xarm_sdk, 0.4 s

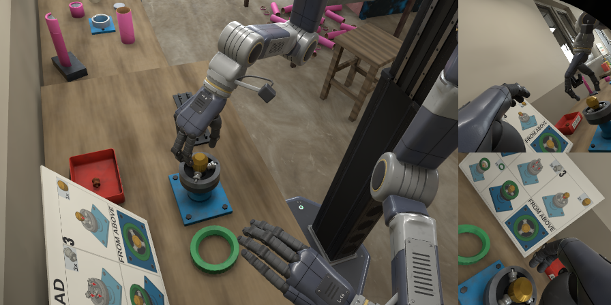R 427 -5 168, 0 0 -100, 91 41 0, 54, tips 15 12 125, 24 81 125, 6 82 125, -10 40 66, -22 39 59. L 387 281 206, 32 -69 -65, -44 51 -74, 96, tips 15 24 116, 21 -119 116, 4 -119 118, -13 -119 114, -29 -116 94. Base. Camera 578 496 761, -26 -61 -75, -94 33 6
right.set_servo_cartesian([427.4, -4.9, 168.4, -179.8, 0.1, 114.4])
right.set_gripper_position(482)
right.move_thumb(14.7, 12.1, 124.5)
right.move_index(23.8, 81.3, 125.5)
right.move_middle(6.3, 81.7, 124.9)
right.move_ring(-9.9, 39.9, 65.9)
right.move_little(-21.8, 38.6, 59.2)
left.set_servo_cartesian([387.3, 281.1, 205.6, -131.4, -8.0, -148.1])
left.set_gripper_position(850)
left.move_thumb(14.8, 24.5, 115.9)
left.move_index(21.0, -118.5, 116.3)
left.move_middle(4.1, -119.3, 117.8)
left.move_ring(-12.7, -119.2, 114.3)
left.move_little(-28.6, -115.6, 93.7)
base.move(0.0, 0.0, 0.0)

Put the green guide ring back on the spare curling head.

right.set_servo_cartesian([428.8, -18.2, 184.5, -182.0, -0.3, 150.4])
right.set_gripper_position(483)
right.move_thumb(14.4, 11.4, 124.9)
right.move_index(23.8, 81.5, 125.5)
right.move_middle(6.3, 81.8, 124.9)
right.move_ring(-9.9, 40.0, 66.1)
right.move_little(-21.6, 38.6, 59.2)
left.set_servo_cartesian([387.5, 281.2, 205.5, -131.4, -8.0, -148.1])
left.move_thumb(14.9, 24.7, 115.7)
left.move_index(21.0, -118.8, 116.5)
left.move_middle(4.1, -119.2, 117.8)
base.move(0.1, 0.0, 0.0)
